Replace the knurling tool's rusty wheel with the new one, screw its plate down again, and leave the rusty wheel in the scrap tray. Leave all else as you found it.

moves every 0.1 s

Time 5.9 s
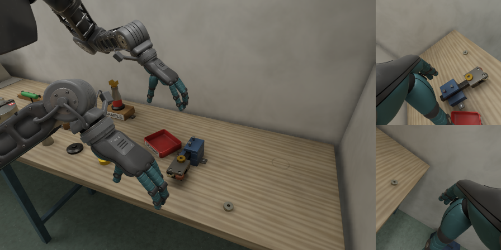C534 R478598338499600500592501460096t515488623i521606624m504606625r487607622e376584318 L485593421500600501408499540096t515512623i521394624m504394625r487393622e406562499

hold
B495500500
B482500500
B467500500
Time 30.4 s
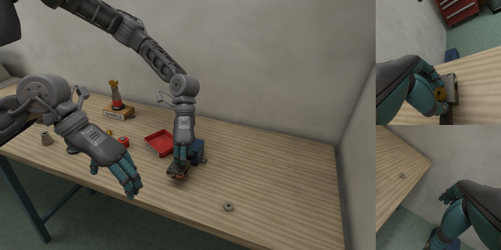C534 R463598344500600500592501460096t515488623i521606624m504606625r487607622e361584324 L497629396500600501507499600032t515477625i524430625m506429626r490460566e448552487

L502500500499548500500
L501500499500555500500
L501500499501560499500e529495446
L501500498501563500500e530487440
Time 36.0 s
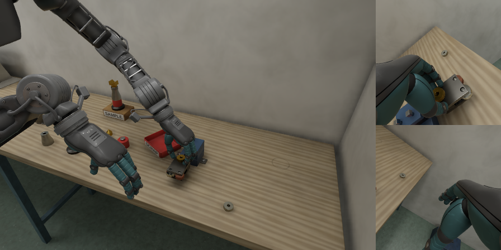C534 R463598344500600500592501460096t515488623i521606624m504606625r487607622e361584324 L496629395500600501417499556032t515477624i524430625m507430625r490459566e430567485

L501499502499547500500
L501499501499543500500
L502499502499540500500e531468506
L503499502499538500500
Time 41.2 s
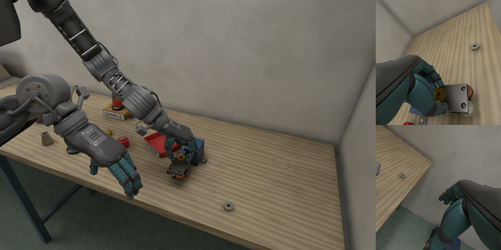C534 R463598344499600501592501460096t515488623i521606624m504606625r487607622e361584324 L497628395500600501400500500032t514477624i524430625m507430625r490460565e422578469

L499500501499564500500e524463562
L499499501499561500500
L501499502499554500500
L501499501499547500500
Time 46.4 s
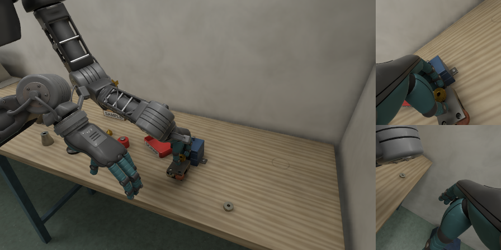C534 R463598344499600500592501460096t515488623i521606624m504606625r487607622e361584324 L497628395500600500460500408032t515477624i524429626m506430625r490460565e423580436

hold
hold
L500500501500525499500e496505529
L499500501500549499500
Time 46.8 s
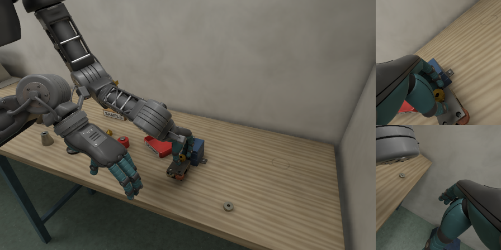C534 R463598344500600500592500460096t515488623i521606624m504606625r487607622e361584324 L498628395500600500442500419032t515477624i524429626m506430626r490459566e422581439

L496501503501563500500
L497501500500564500500e498492574
L499500499500564500500
L499500502500564500500
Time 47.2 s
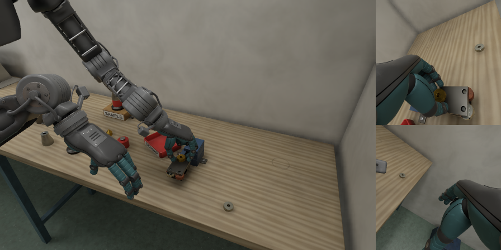C534 R463598344500600500592501460096t515488623i521606624m504606625r487607622e361584324 L497628395500600501400500493032t515477624i524429626m506430626r490459566e422579467

L498500502500564500500e521465564
L498499501499563500500
L500498501499556500500
L501499502499549500500
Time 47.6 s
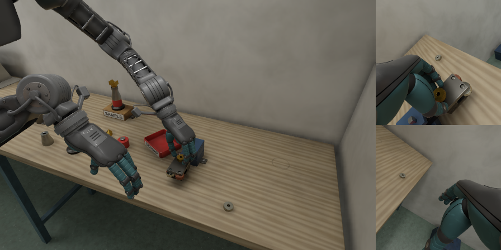C534 R463598345500600500592501460096t515488623i521606624m504606625r487607622e361584324 L497628395500600501427499569032t515477624i524429626m506430626r490459566e433564488

L500500501499545500500
L502500502499542500500
L503499502499539500500
L502499501500538500500
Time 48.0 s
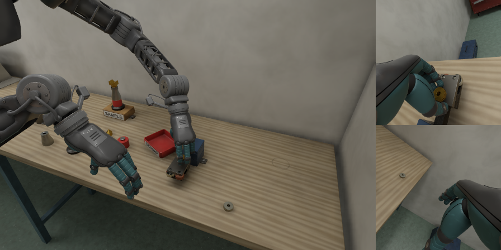C534 R463598344500600500592501460096t515488623i521606624m504606625r487607622e361584324 L497628396500600500477500597032t515477624i524429626m506430626r490459566e444553491

L501500501500541500500
L501500500500545500500
L502499499500548500500
L501499499500554500500
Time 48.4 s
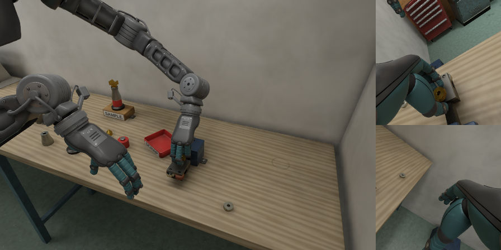C534 R463598344500600500592501460096t515488623i521606624m504606625r487607622e361584324 L497628396500600500539500592032t515477624i524429626m506430626r490459566e451553481

L501500499500560500500
L501501499500563500500e530489442
L501500499501564499500
L502500500501564499500
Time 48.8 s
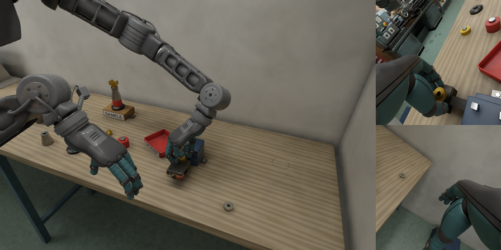C534 R463598344500600500592501460096t515488623i521606624m504606625r487607622e361584324 L498628396500600499596500529032t515477624i524429626m506430626r490459566e461550459

L501500499502564499500t500495500i500506500m500505500
L500501499502563499500e509487456
L500500500502552499500t500495500i500505500m500505500
L500500502501510500500t500499499i500502499m500501499
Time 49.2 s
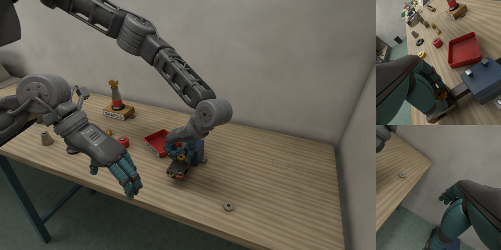C534 R463598344499600500592501460096t515488623i521606624m504606625r487607622e361584324 L497628395500600500589500454024t515473624i524434626m506434626r490459566e465545441

L500501502500466500500t501494498i499504498m500503498r500500499
L501501503500441500500t501487497i499507498m500506498r500500497
L500500500500436500500t502485496i499507498m500508497
L500500500500435500500r500500497e485510556
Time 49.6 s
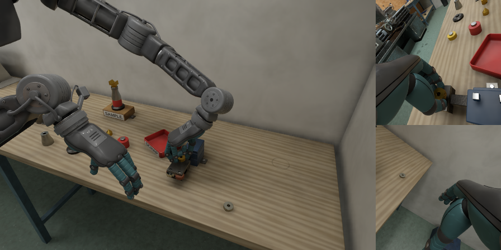C534 R463598344500600500592501460096t515488623i521606624m504606625r487607622e361584324 L497628396500600500595499530020t515470624i524436625m506435625r490459563e462549453

L499500500499436500500t502486496i499508498m500509497r500500497
L500499500499436500500
L500499500499438500500r500500497e474502557
L500499500499444500500
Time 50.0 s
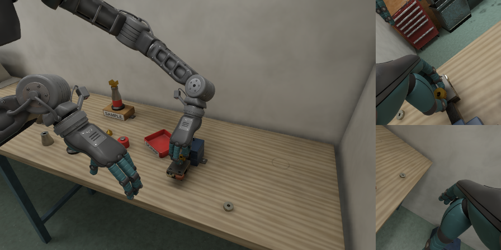C534 R463598344499600501592501460096t515488623i521606624m504606625r487607622e361584324 L497628396500600501538499593020t515470624i524436625m506435625r490459559e454551477

L500499500498451500500i498507498r500499497
L500500500499455500500
L500500500499459500500
L500500500499462500500r500499499e486502515
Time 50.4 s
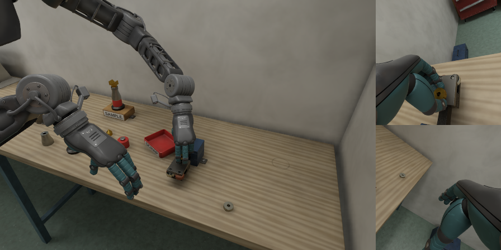C534 R463598344499600500592501460096t515488623i521606624m504606625r487607622e361584324 L497628396500600500478500597020t515470624i524436625m506435625r490458557e448550489

L499500500499464500500t501487496i499506498m500508497
L499500499500463500500t501491498i499505499m500506498r500499499
L499500499500461500500t501490498
L500500499500459500500t502488497i499506499m499508497
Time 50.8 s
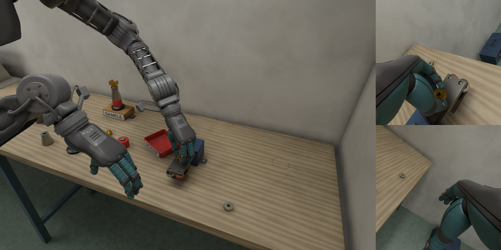C534 R463598344499600500592501460096t515488623i521606624m504606625r487607622e361584324 L497628396500600500432500573020t515471624i524436625m506435625r490457556e441555492

L500500498500452500500t501486496i499507498
L501500498500444500500t501487496i499506498
L500500499500438500500t501489497m500506498
L501500499500436500500i499504499
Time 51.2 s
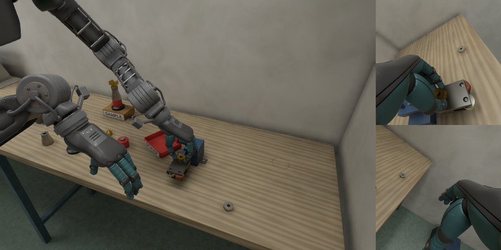C534 R463598344499600500592501460096t515488623i521606624m504606625r487607622e361584324 L497628395500600499400500504020t515471624i524436625m505435625r490457556e429571480

L501500499500436500500e488530434
L501500499501436501500t500489497
L502498500501436501500
L501497500501436501500e506502428
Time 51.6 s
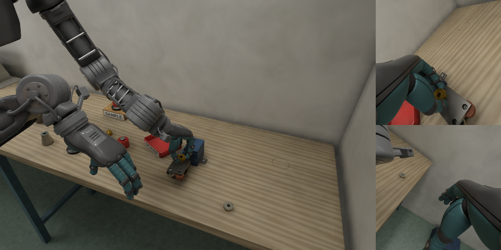C534 R463598344499600500592501460096t515488623i521606624m504606625r487607622e361584324 L497628395500600499434499425020t515472624i524437625m506436625r490457556e425580453

L500497499501454500500
L500497499501478501500t501489497m500505498
hold
hold
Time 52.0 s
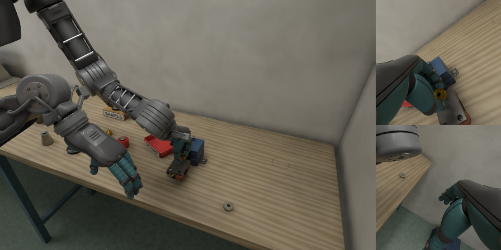C534 R463598344499600500592501460096t515488623i521606624m504606625r487607622e361584324 L497627395500600500460500408020t515471624i524436625m506435625r490457556e426579440

Lt501489497
L500500499500500500500
L500498500
L499491500500501500500t501488497m500506498
L496486501500503500500
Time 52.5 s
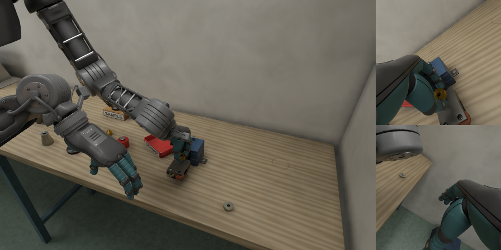C534 R463598344499600500592501460096t515488623i521606624m504606625r487607622e361584324 L497626395500600500460500408020t515471624i524436625m506435625r490457556e426579440

L487489504500506500500
L478498506500510500500t501489497
L469510508501515500500
L466519509501518500500
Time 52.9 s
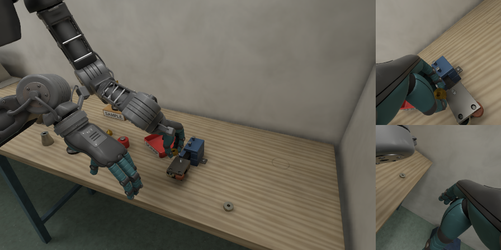C534 R463598344499600500592501460096t515488623i521606624m504606625r487607622e361584324 L490624397500600500448500415020t515471624i524436625m506435625r490457556e421582448

L468527509500519500500
L475532507500518500500e482501532
L485535504500515500500e490499523
L493533502500511500500e495499513
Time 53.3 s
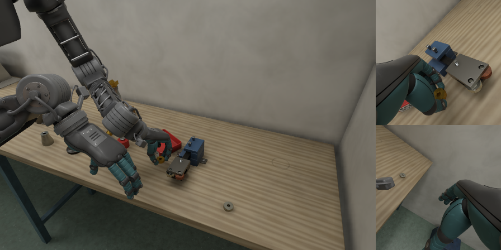C534 R463598345499600500592501460096t515488623i521606624m504606625r487607622e361584324 L479637401501600500428501430020t515471624i524436625m505435625r490457556e414583461

L498526500e498500504
L500517500
L501508499t500490498
hold
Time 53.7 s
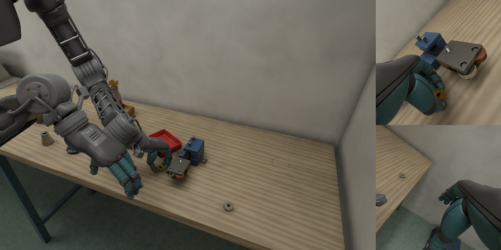C534 R463598344499600500592501460096t515488623i521606624m504606625r487607622e361584324 L479644401501600500425500434020t515471624i524436625m505435625r490457556e413583462

L500501500
Lt500490497
Lt500494498i500503499m500504498
Lt500499500i500501500m500501500
Lt500501500i500498500m500498500
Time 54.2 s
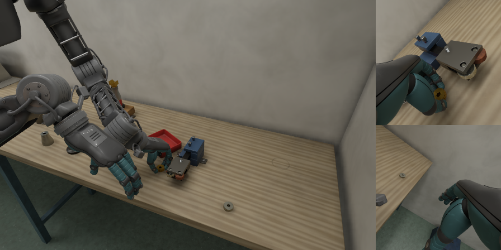C534 R463598344499600500592501460096t515488623i521606624m504606625r487607622e361584324 L479644401501600500425500434021t514472624i524436625m505435625r490457556e413583462

Lt500503500i500496500m500496500
Lt500506500i500492500m500493500r500500501
Lt501508500i500493500m500493500r500501505
Lt501508500m501494500r500503506
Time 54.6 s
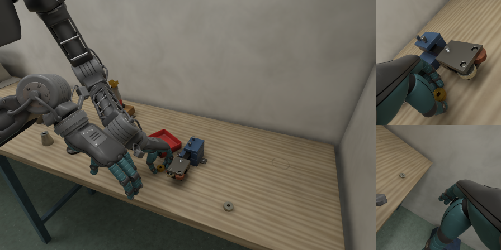C534 R463598344499600500592501460096t515488623i521606624m504606625r487607622e361584324 L479644401501600500425500434032t515476624i524429625m505429625r490458558e413583462

Lt501506500m501496500r500502507
L500497500t500512500i500491500m501489500r500501505
L500489500t500519500i499482500m501481500
L500478500500502500500t500512500i500486500m500487500r500500502
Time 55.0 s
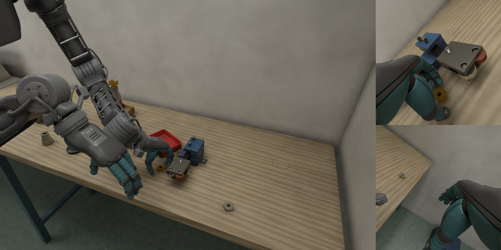C534 R463598344499600500592501460096t515488623i521606624m504606625r487607622e361584324 L479643401500600500425500434057t515490624i524419626m507416625r490460565e413583462

L501467500500508500500t500503500i500494500m500496500
L503460499500516500500i500501500m499503500
L509457496500528500500
L515460491500538500500t500499500e524482534
